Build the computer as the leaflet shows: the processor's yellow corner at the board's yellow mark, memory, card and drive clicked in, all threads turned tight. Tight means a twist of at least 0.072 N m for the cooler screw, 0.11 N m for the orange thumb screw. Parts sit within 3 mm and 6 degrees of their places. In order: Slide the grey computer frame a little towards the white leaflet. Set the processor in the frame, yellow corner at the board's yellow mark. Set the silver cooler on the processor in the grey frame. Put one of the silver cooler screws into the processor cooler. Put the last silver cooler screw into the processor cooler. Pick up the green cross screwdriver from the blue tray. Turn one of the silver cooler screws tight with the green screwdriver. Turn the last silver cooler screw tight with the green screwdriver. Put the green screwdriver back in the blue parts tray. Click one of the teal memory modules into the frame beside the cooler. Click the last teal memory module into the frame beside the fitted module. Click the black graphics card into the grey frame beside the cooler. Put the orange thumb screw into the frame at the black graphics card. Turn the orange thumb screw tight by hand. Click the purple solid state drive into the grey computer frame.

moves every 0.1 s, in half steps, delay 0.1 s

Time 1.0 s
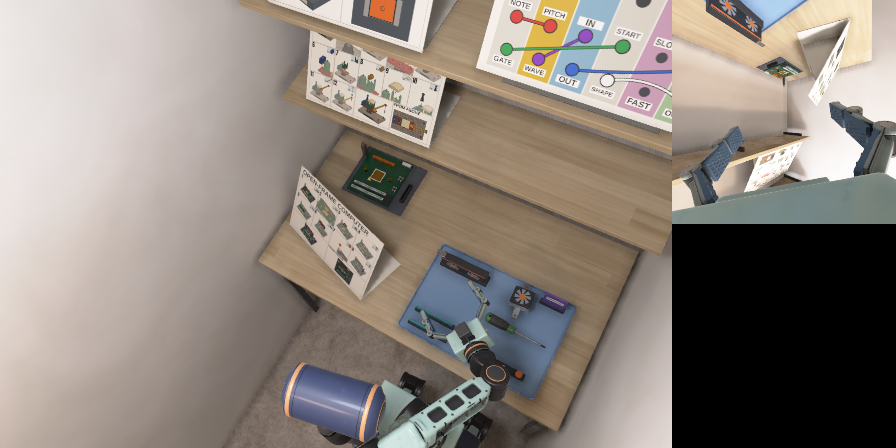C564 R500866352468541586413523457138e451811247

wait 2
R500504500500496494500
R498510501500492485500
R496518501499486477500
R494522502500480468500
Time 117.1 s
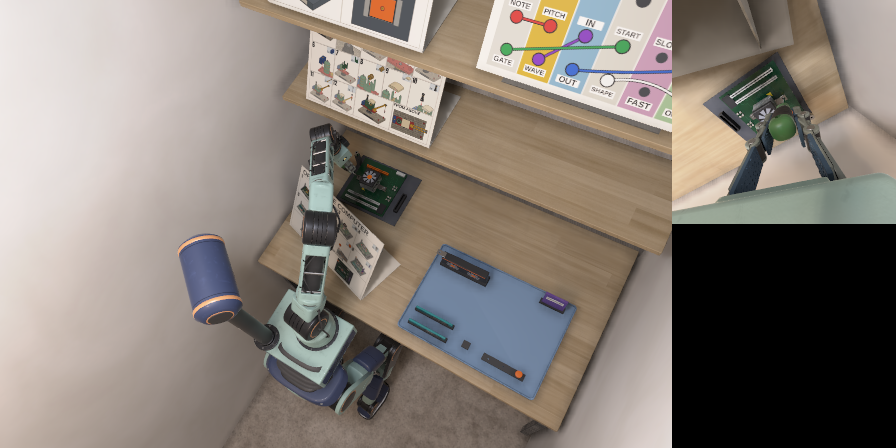C564 R423905491509597521432491573031e420818391

hold
hold
R501508503505546510500
R500508504509592521500
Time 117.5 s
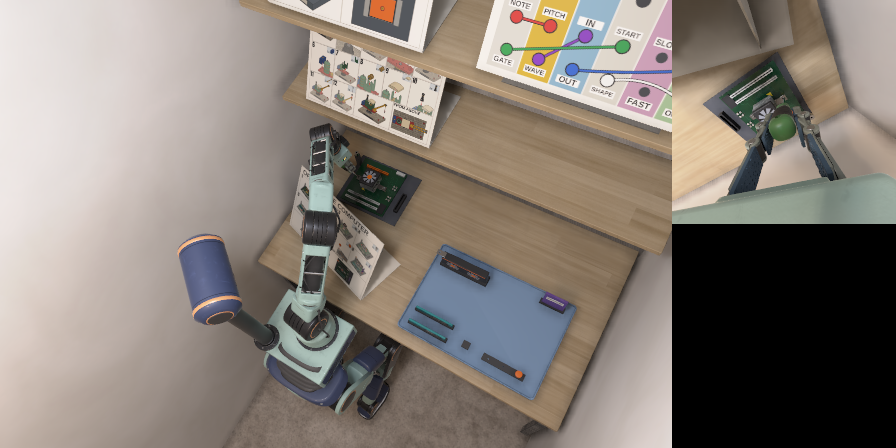C564 R423905491509597520435490576031e420818391

R500508504510610523500
R502508505510610523500
R502506505510610523500
R502506505510610523500
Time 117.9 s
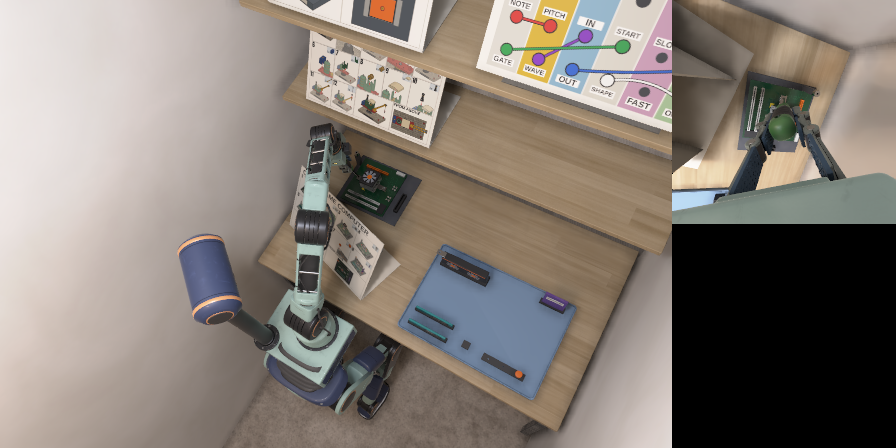C564 R424905492509597521512478597031e416817392

R503506503510612523500
R503506503510612523500
R503508503510608523500
R502508501510610523500
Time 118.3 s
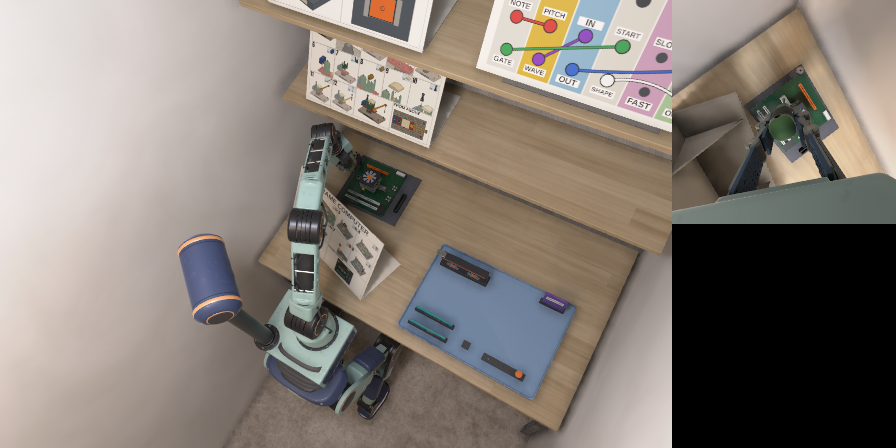C564 R424905493509597521582481554031e411816392

R502508501510612523500
R502506501510610525500
R503506499510610525500
R501506498510610525500
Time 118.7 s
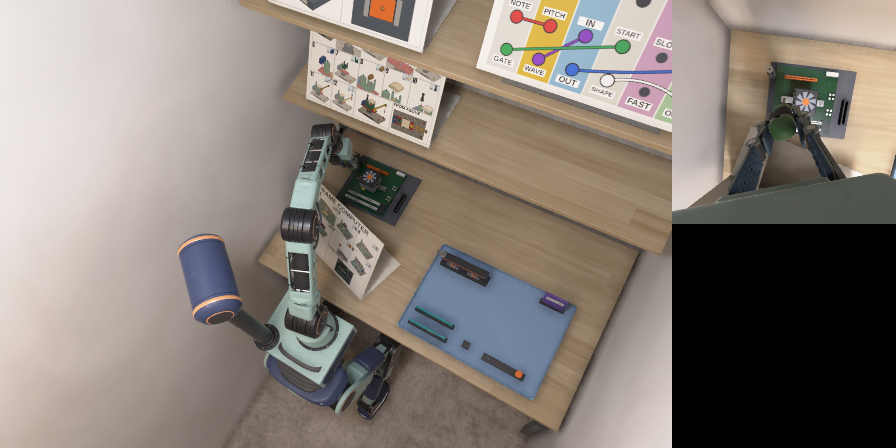C564 R425906492510597520596496474031e407815393

R499506497510610525500
R498506499510608525500
R498506499512610526500
R496506499512610526500
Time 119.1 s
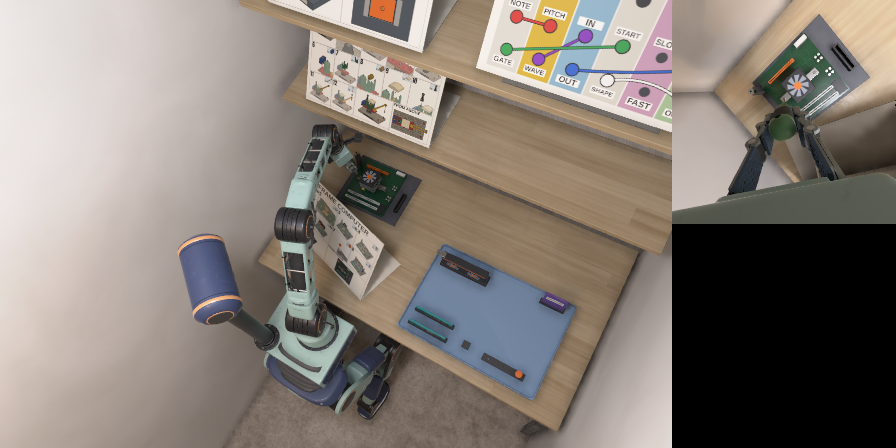C564 R426906492510597520544514411031e403815393

R496506500512608524500
R496506500510608523500
R498506499512608526500
R496506499512610526500
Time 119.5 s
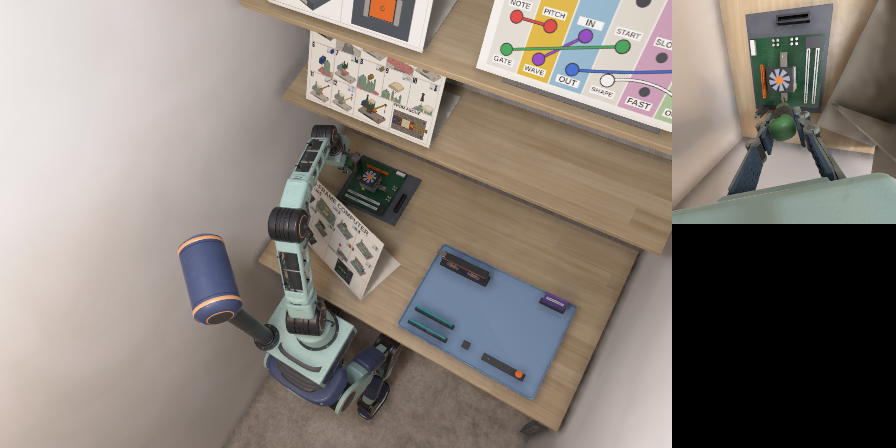C564 R425906491510597520462522410031e399815394

R496506499510610523500
R496506500509608523500
R496506500510608525500
R496506500510604525500
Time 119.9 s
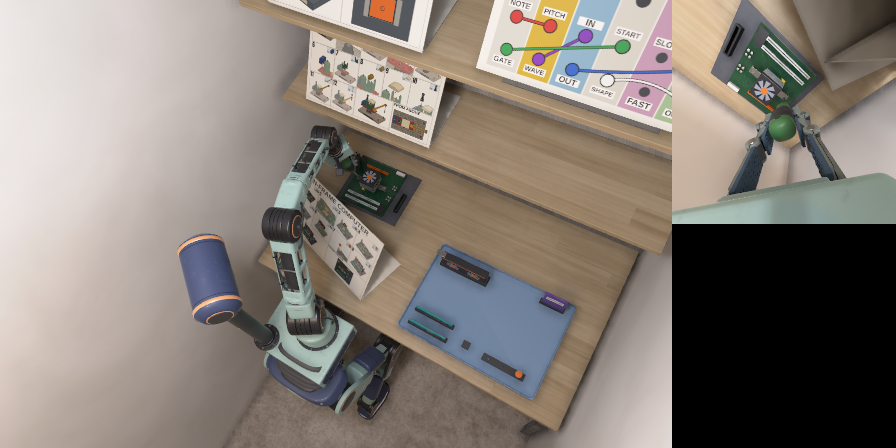C564 R425906491510597521406516470031e396815394

R494506500505562515500
R496506500502522507500
hold
hold
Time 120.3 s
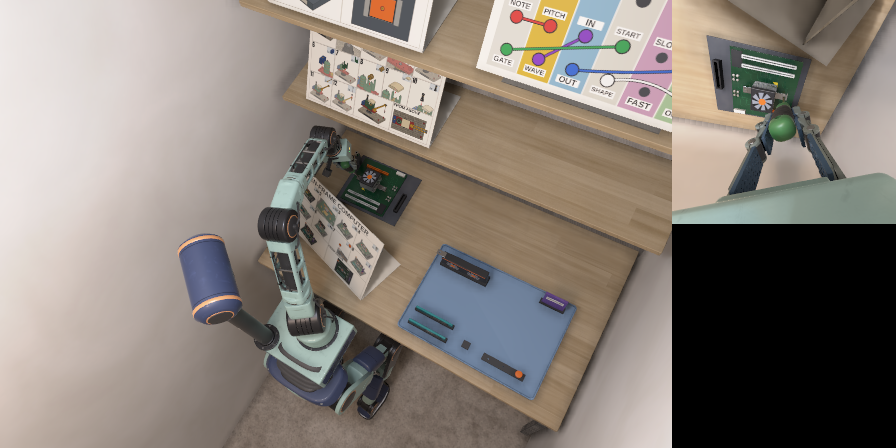C564 R424906491511597521401509508031e393815394

hold
R494492498
R493482497499492502500
R493478495496454494500
R495478496493414485500
